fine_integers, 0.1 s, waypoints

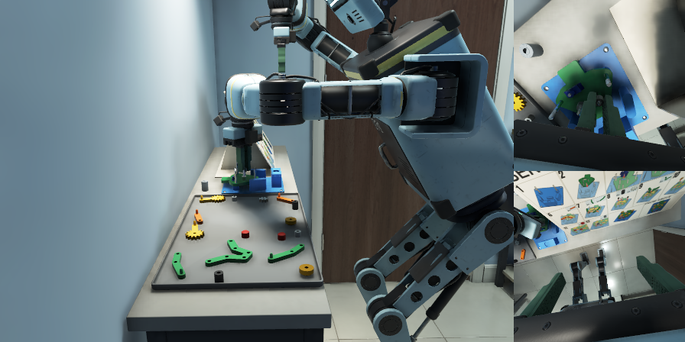R 398 -170 1145, 0 0 -100, 0 -100 0, 110. L 510 32 873, 0 0 -100, -68 -73 0, 12. Base. Camera 406 1185 1181, 6 -96 -27, -100 -5 -3
39752,-16958,114542,-31414,0,-1,11000,51023,3231,87302,29227,-11433,20,1186,0,0,0

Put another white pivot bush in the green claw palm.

39756,-16954,114535,-31415,-5,1,11000,51024,3233,86380,29224,-11430,14,0,-8,48,-2
